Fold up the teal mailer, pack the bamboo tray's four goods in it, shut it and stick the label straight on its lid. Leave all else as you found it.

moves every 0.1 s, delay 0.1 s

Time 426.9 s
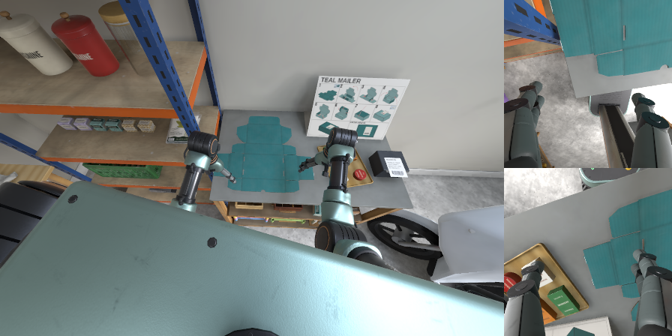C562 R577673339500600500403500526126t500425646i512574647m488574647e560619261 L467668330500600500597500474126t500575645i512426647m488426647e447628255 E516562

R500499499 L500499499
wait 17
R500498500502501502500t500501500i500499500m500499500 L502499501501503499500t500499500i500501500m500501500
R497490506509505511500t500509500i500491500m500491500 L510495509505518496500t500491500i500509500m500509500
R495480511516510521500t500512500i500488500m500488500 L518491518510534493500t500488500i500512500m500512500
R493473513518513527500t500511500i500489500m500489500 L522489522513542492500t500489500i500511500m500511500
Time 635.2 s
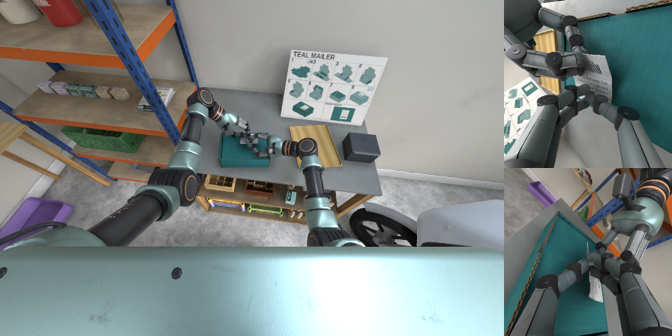C560 R502645364413531537499422563000t500494645i512508646m488506646e556625263 L497648378564577503424564496000t500504645i512495646m488496646e455604296 E500560

L497509499
L497511498t500497499i500503499m500504499
L497511498
L498509497m500506498
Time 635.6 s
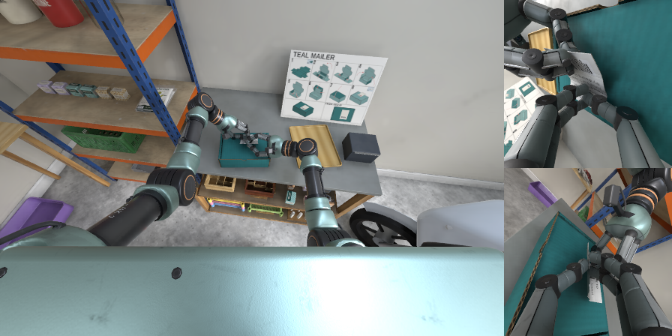C560 R502645365413531537499422563000t500494645i512508646m488506646e556625263 L497651379565576504424565496000t500500643i512493647m488495647e454604297 E500560

hold
Ri500494497
Rt500506497m500495498
Rt500503499i500498499m500498499 L498508497
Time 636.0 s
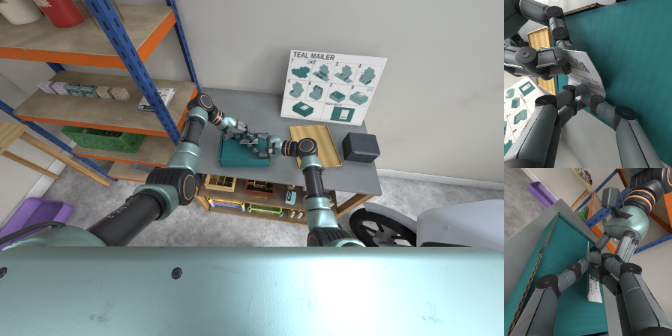C560 R502645365413531537499422563000t500494645i512508646m488506646e556625264 L496651379565576504424565497000t500499642i512492647m488494647e453604297 E500560

Rt500499500i500501500m500501500 L497509497
Rt500498500i500502500m500502500 L497510497
Rt500497500i500503500m500504500 L496511497
Rt500496500i500504500m500505500 L495512497
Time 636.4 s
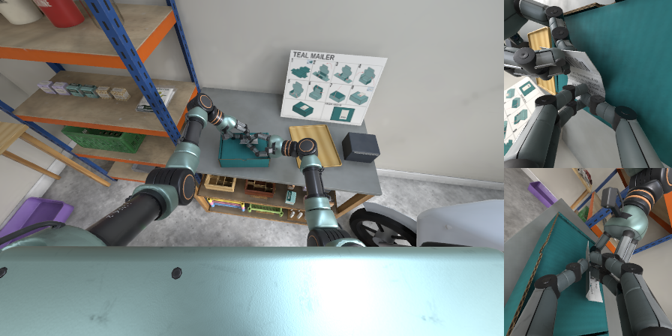C560 R502645365413531537499422563000t500492646i512510647m488506646e556625264 L496652379565576504424565497000t500498642i512492647m488493647e453604298 E500560

Rt500491499i500507500m500508500 L495513497
Rt500491499i500505500
Rt500492499i500503500
R500499498t500495499
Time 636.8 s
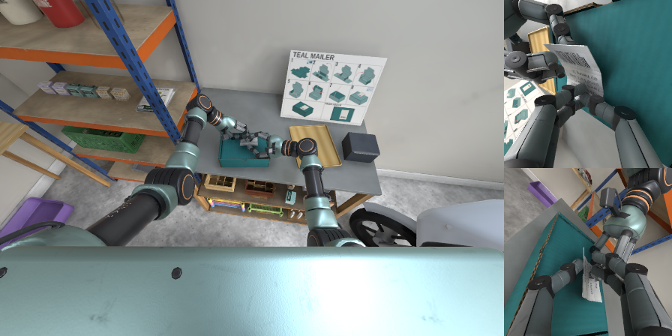C560 R502645365413531537499422563014t500483646i512515646m488513646e556625264 L495652379566575504425566497000t500497642i512490648m488491648e452604298 E500560

R500499495m500502500
R499499492500500500500t500500499
R499498490501500500500t500502499
R499497488 L497512497499500503500
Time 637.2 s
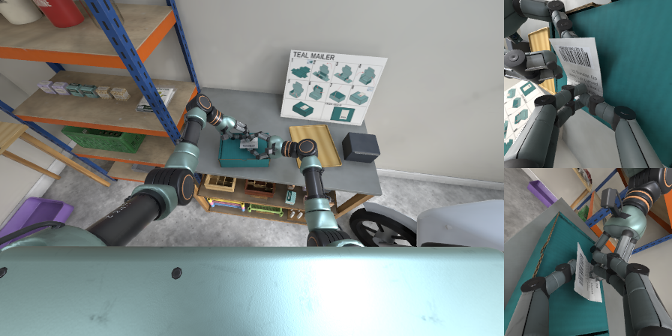C560 R502645364413531538499422562020t500479645i512516646m488516646e555625262 L495652379566575504425566497000t500497641i512490648m488491648e452604297 E500560

R499497489t500503500
R499498490t500503500
R500498491500500501500t500503500
R500499494t500503500
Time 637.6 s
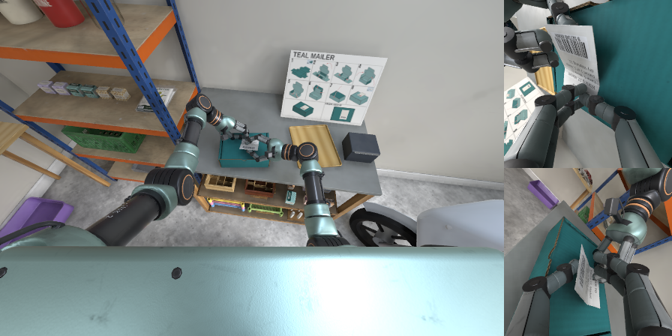C560 R502644360413531538499421562018t500481645i512516646m488516646e555626259 L495652379565576504424566498000t500496641i512490648m488490648e452604298 E500560

hold
hold
hold
hold
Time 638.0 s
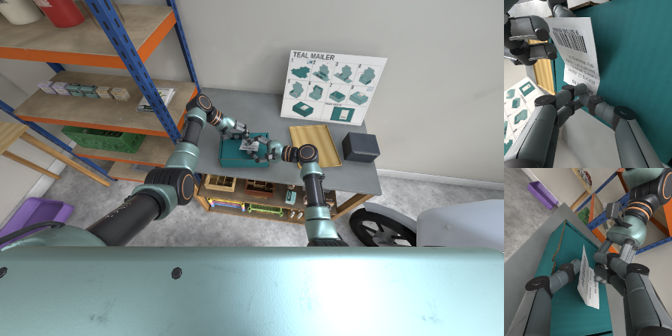C560 R502644359413530539500421561016t500483645i512516646m488516646e555627257 L495652379565576504424565498000t500496641i512490648m488490648e452604298 E500560

hold
hold
R500500502
hold
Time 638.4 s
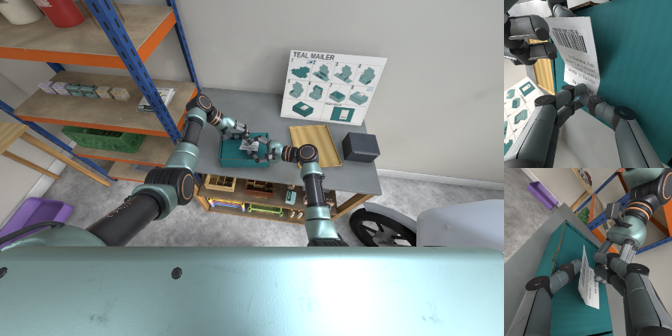C560 R502644359413530539500421561015t500484645i512516646m488516646e555627257 L495652379565576504424565498000t500496641i512490648m488490648e452604298 E500560

hold
hold
Rt500499500 L501507497
L503504498
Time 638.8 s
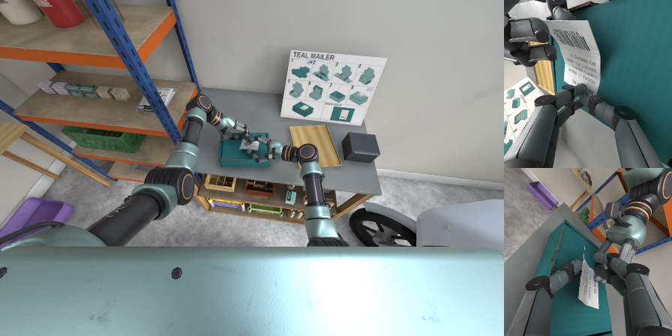C560 R502644360413530538500421561015t500484645i512516646m488516646e555627258 L495652379565576504424565498000t500496641i512490648m488490648e452604298 E500560

L505500498
L506496499
L505489500
L502483502t500502501m500505498
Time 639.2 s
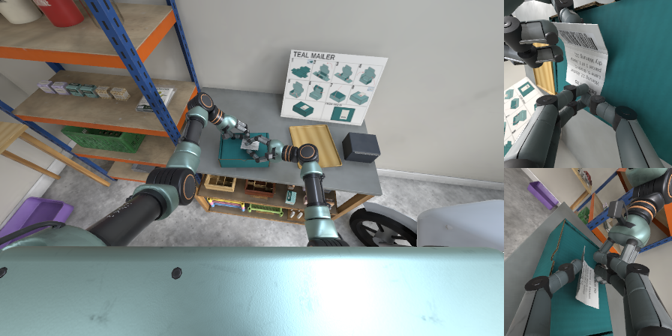C560 R502644359413531538500421562016t500483645i512516646m488516646e555627257 L497651379564577503424564497000t500499642i512493647m488495647e454604297 E500560

R499499498 L500487501500501500500t500501501
L500495499t500500501i500504498m500505497
Lt500499500i500505498m500506497
hold
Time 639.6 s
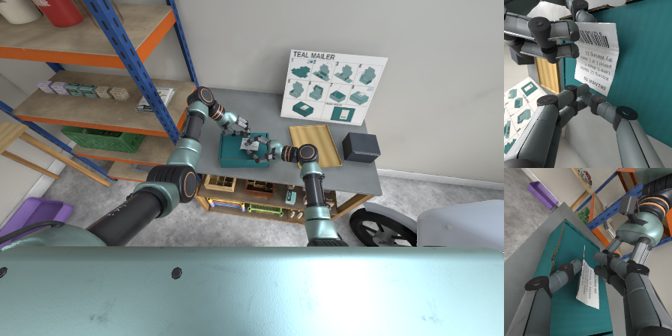C560 R502644359413530538500421562016t500483645i512516646m488516646e554627256 L497647379564577503423564497000t500500643i512494647m488495647e454602298 E500560

Rt500500501 Lt500503502i500502499m500503499
hold
L499499499t500504502i500501499m500502499
hold
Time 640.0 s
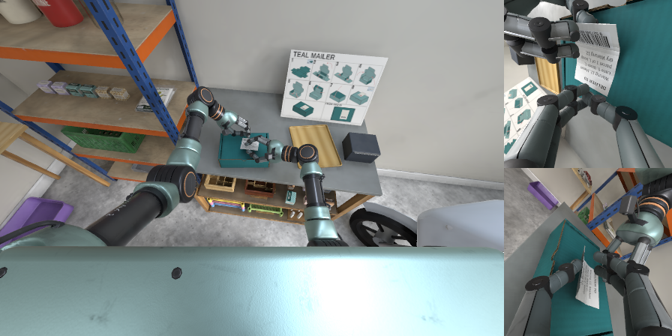C560 R502644359413530538500421562016t500483646i512516646m488516646e554627256 L497647379564577502423564497000t500500643i512494647m488495647e454602298 E500560

hold
Rt500499500 Lt500503501
Li500502499
hold
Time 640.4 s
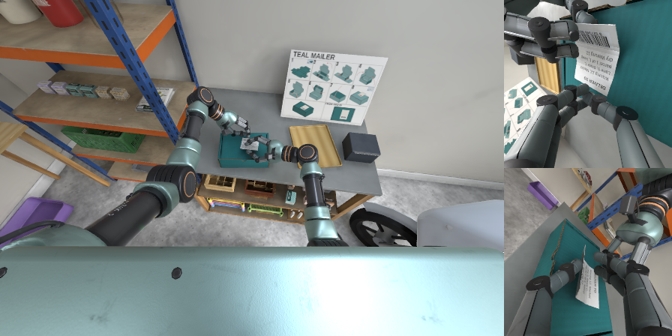C560 R502644359413530538500421562016t500483646i512516646m488516646e554627256 L497647379564577502423564497000t500501643i512494647m488495647e454602298 E500560

Lt500502501
Li500502499
Rt500500499
hold
hold
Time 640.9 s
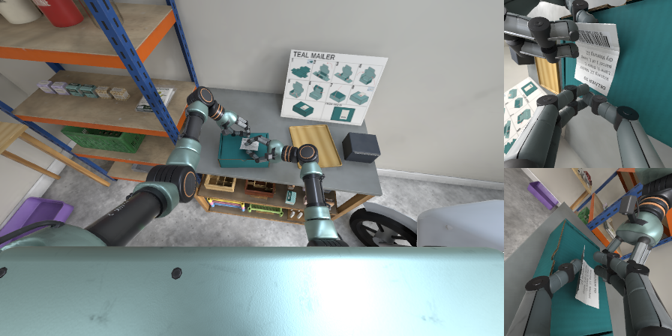C560 R502644359413530538500421562017t500482646i512516646m488516646e554627256 L497647379564577502423564497000t500501643i512494647m488495647e454602298 E500560

hold
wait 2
Rt500501500
hold
hold
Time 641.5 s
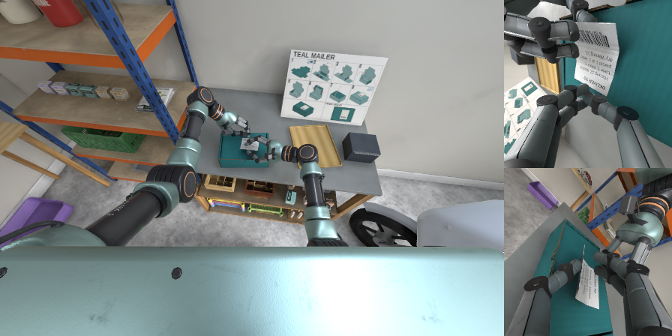C560 R502644359413530538500421562017t500482645i512516646m488516646e554627256 L497647379564577502423564497000t500501643i512494647m488495647e454602298 E500560

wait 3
Lt500503501
hold
hold
L489499495i500502499
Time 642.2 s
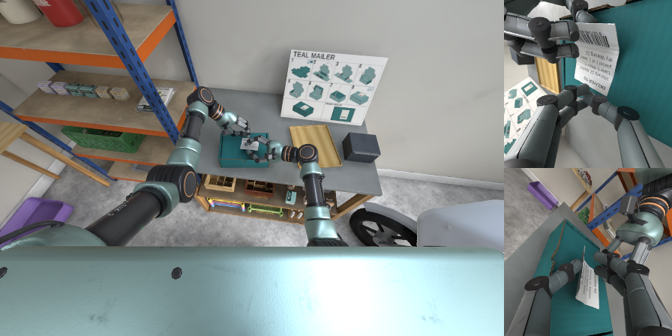C560 R502645359413530538500421562016t500483645i512516646m488516646e554627256 L497647379564577502423564497000t500502643i512494647m488495647e454602298 E500560

L479499492t500502501m500501499
Rt500500501 L474500490
L475501490
L481505492
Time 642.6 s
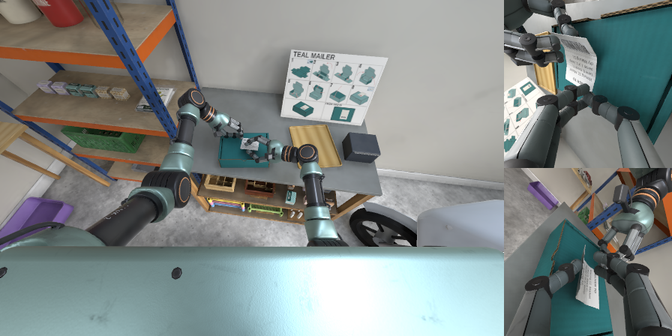C560 R502645359413530538500421562016t500483646i512516646m488516646e555627256 L488647376564577503423564497000t500502643i512494647m488495647e450605295 E500560

L487507494
R501497501500498500500 L491510495
R502495502500497500500 L495510496
R502495502500496500500 L498506497
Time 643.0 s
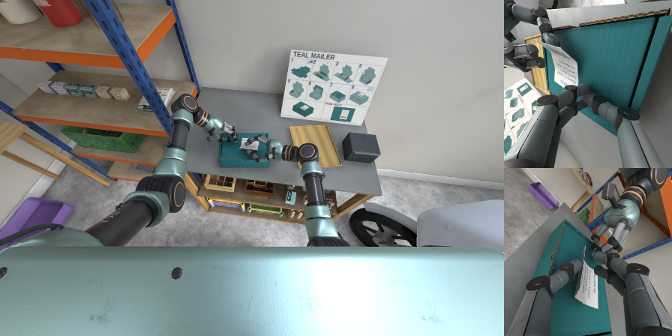C560 R502644359412530537499421562016t500483646i512516646m488516646e555626257 L483651374564577502423564497000t500502643i512494647m488495647e446608293 E500560

R503496502500496499500t500501499 Lt500501500i500505498m500504498
R503495503500496500500 L500502498t500493496i500511495m500511495
R503494502500496500500 Lt500490494i500513493m500514493
R502494502500496500500 Lt500494497i500509496m500512495
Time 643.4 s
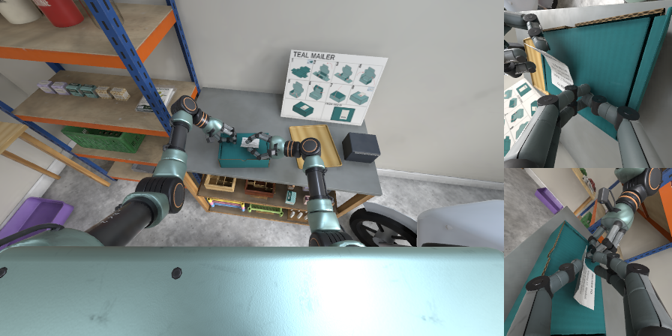C560 R503642360410531532495421561015t500484646i512516646m488516646e557626262 L482651374564576503424564498000t500500641i512496646m488495647e445608293 E500560

R501495502500496500500 Lt500498500i500505498m500508497
Lt500502502i500502499m500506498
Rt500499500 Li500502499
hold
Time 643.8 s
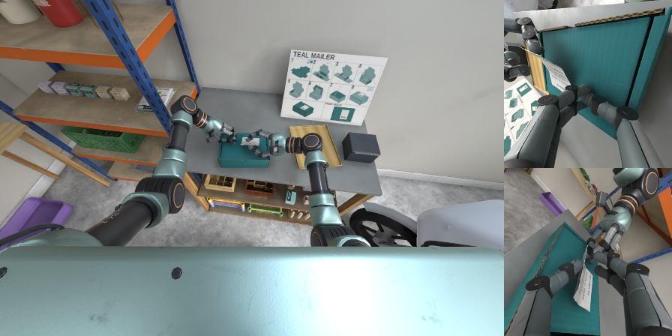C560 R503641361409531528492421561015t500484645i512516646m488516646e558625265 L482651374564576503424565498000t500500642i512495646m488495647e445608293 E500560

Lt500500502
Lt500500501
hold
R500499499
Lm500507497
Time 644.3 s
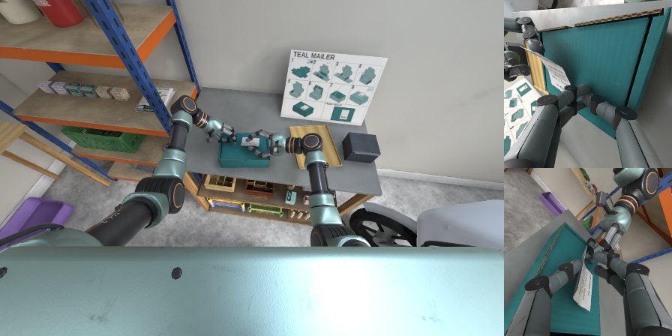C560 R503641361409531528492421561016t500483645i512516646m488516646e558625265 L482651374564576503424564498000t500499642i512494646m488494647e445608293 E500560

R500499498
hold
R500499499
hold
R500496501500499500500
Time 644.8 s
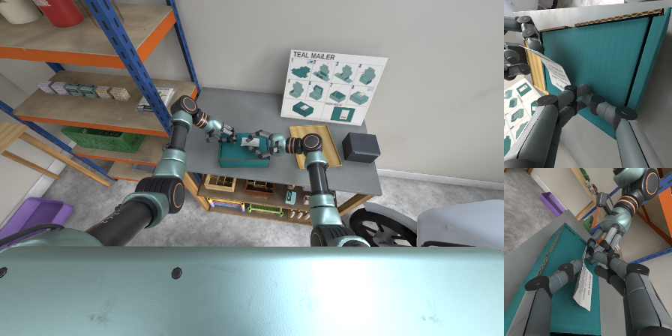C560 R503641361409531528492421561016t500483645i512516646m488516646e558625265 L482651374564576503424564498000t500499642i512494646m488494647e445608293 E500560

R500492504
R499489506500499500500
R499488507500498500500
R499488508500498500500
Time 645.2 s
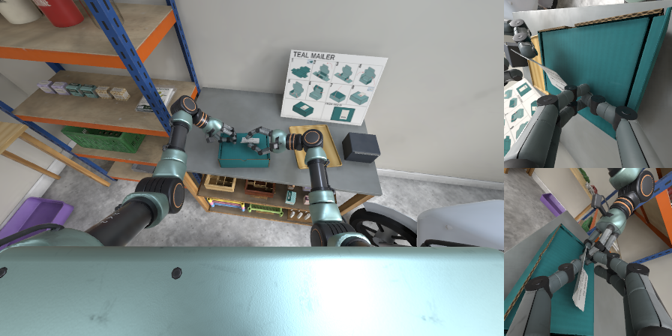C560 R503637363409531526491421561016t500483645i512516646m488516646e558624267 L482651374564576503424564498000t500499642i512494646m488494647e445608293 E500560

R498487509501498500500
R497487511500498500500
R497487512500497500500
R498490509
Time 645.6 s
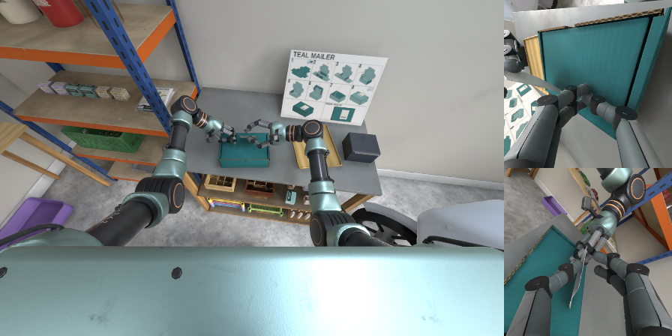C560 R502632367408531523489421561016t500483645i512516646m488516646e558621273 L482651374564576503424564498000t500499642i512494646m488494647e445608293 E500560

hold
R500499500
hold
hold
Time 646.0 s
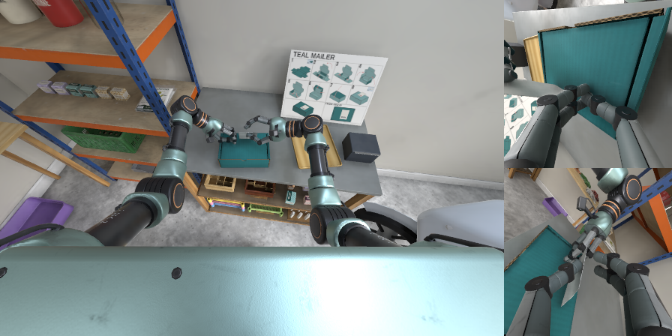C560 R502631369407531522488421560016t500483645i512516646m488516646e558620277 L482651374564576503424564498000t500499642i512494646m488494647e445608293 E500560

hold
R500497505
R501495510500499500500
R501498510
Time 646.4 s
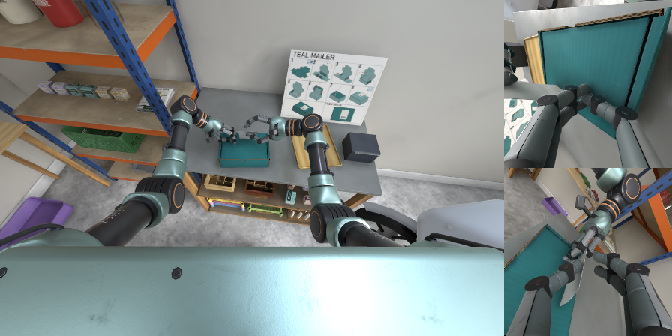C560 R501630371407530522488421560016t500483645i512516646m488516646e558619278 L482651374564576503424564498000t500499642i512494646m488494647e445608293 E500560

R501503507
R500506500499500500500
R500508494498500500500
R500509490496500500500
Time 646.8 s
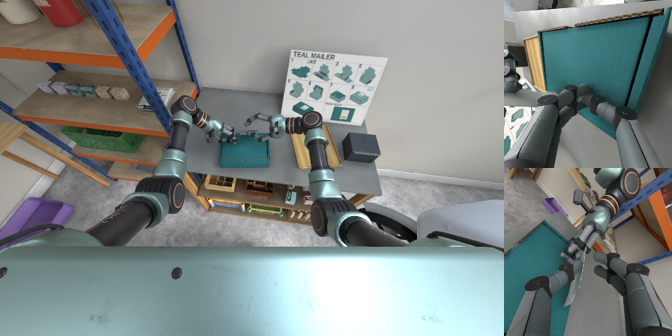C560 R502632373407531521488422561016t500483645i512516646m488516646e559617281 L482651374564576503424564498000t500499642i512494646m488494647e445608292 E500560

R500509489495500500500
R500509489495500500500
R499510490494500500500
R500510491493500500500
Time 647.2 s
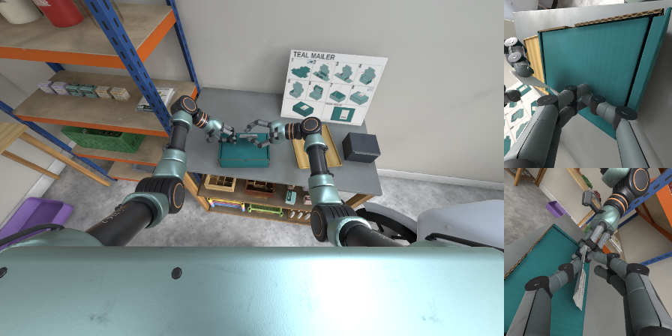C560 R502636368407532519488426567016t500483645i512516646m488516646e559619278 L482651374564576503424564498000t500499642i512494646m488494647e445608293 E500560

R500511492493500500500
R500512493495500499500
R500512494496500500500
R500512494496500500500
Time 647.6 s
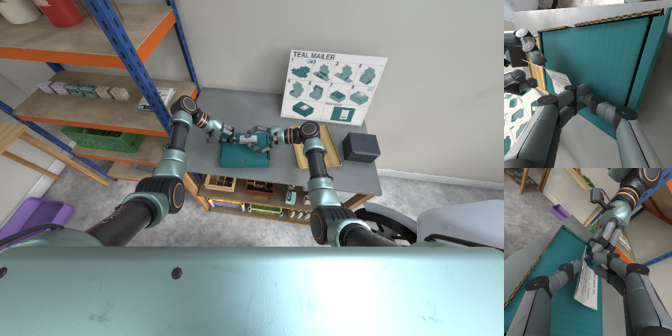C560 R502641365407534516487433573016t500483645i512516646m488516646e559620276 L482651374564576503424564498000t500499642i512494646m488494647e445608293 E500560

R501512495497500500500
R500507497
R500502499
hold
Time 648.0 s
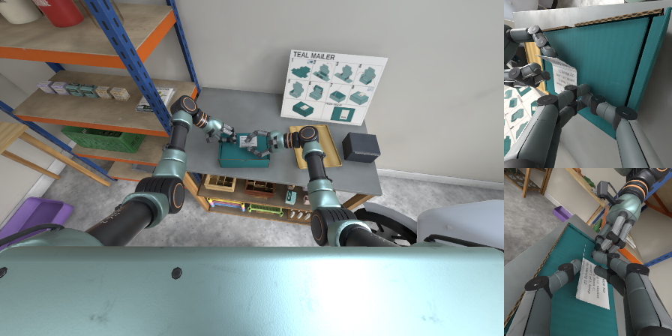C560 R502646364407535515488435575016t500483645i512516646m488516646e559620276 L482651374564576503424564498000t500499642i512494646m488494647e445608293 E500560

hold
L503495496
Rt500501500 L506490495
L514491494500499500500t500501501m500504498
